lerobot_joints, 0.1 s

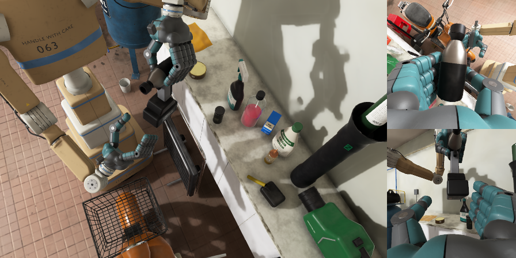R joints 32 -2 44 118 -99 -10, 495 73 246, -17 86 47, 97 22 -5, 102, tips 0 -65 180, 43 63 184, 14 63 184, -14 63 184, -43 63 184. L joints 46 59 124 -91 102 -98, 488 219 479, 43 -42 -80, -86 -45 -22, 45, tips 0 40 180, 43 -31 183, 14 -31 183, -14 -31 183, -43 -31 183. Torso joints 672. Camera 988 -86 1243, -34 30 -89, 58 81 6
{"right_j1.pos": 31.6, "right_j2.pos": -2.1, "right_j3.pos": 44.5, "right_j4.pos": 117.6, "right_j5.pos": -98.8, "right_j6.pos": -10.3, "right_grip.pos": 65, "right_thumb_x.pos": 0.0, "right_thumb_y.pos": -65.4, "right_thumb_z.pos": 180.4, "right_index_x.pos": 42.7, "right_index_y.pos": 62.7, "right_index_z.pos": 183.8, "right_middle_x.pos": 14.2, "right_middle_y.pos": 62.7, "right_middle_z.pos": 183.8, "right_ring_x.pos": -14.2, "right_ring_y.pos": 62.7, "right_ring_z.pos": 183.8, "right_little_x.pos": -42.7, "right_little_y.pos": 62.7, "right_little_z.pos": 183.8, "left_j1.pos": 45.8, "left_j2.pos": 59.3, "left_j3.pos": 123.7, "left_j4.pos": -91.3, "left_j5.pos": 101.6, "left_j6.pos": -97.7, "left_grip.pos": 29, "left_thumb_x.pos": 0.0, "left_thumb_y.pos": 39.8, "left_thumb_z.pos": 180.3, "left_index_x.pos": 42.7, "left_index_y.pos": -31.3, "left_index_z.pos": 183.4, "left_middle_x.pos": 14.2, "left_middle_y.pos": -31.4, "left_middle_z.pos": 183.4, "left_ring_x.pos": -14.2, "left_ring_y.pos": -31.2, "left_ring_z.pos": 183.4, "left_little_x.pos": -42.7, "left_little_y.pos": -31.2, "left_little_z.pos": 183.4, "t1.pos": 671.7}

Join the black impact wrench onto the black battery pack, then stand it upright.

{"right_j1.pos": 32.0, "right_j2.pos": -1.6, "right_j3.pos": 43.2, "right_j4.pos": 117.9, "right_j5.pos": -99.7, "right_j6.pos": -11.0, "right_grip.pos": 66, "right_thumb_x.pos": 0.0, "right_thumb_y.pos": -66.3, "right_thumb_z.pos": 180.9, "right_index_x.pos": 42.7, "right_index_y.pos": 63.2, "right_index_z.pos": 183.8, "right_middle_x.pos": 14.2, "right_middle_y.pos": 63.2, "right_middle_z.pos": 183.8, "right_ring_x.pos": -14.2, "right_ring_y.pos": 62.4, "right_ring_z.pos": 183.7, "right_little_x.pos": -42.7, "right_little_y.pos": 63.2, "right_little_z.pos": 183.8, "left_j1.pos": 44.2, "left_j2.pos": 60.8, "left_j3.pos": 118.2, "left_j4.pos": -93.4, "left_j5.pos": 102.4, "left_j6.pos": -101.3, "left_grip.pos": 19, "left_thumb_x.pos": 0.0, "left_thumb_y.pos": 16.3, "left_thumb_z.pos": 174.1, "left_index_x.pos": 42.7, "left_index_y.pos": -22.6, "left_index_z.pos": 181.5, "left_middle_x.pos": 14.2, "left_middle_y.pos": -21.7, "left_middle_z.pos": 181.5, "left_ring_x.pos": -14.2, "left_ring_y.pos": -21.7, "left_ring_z.pos": 181.5, "left_little_x.pos": -42.7, "left_little_y.pos": -22.1, "left_little_z.pos": 180.6, "t1.pos": 672.0}
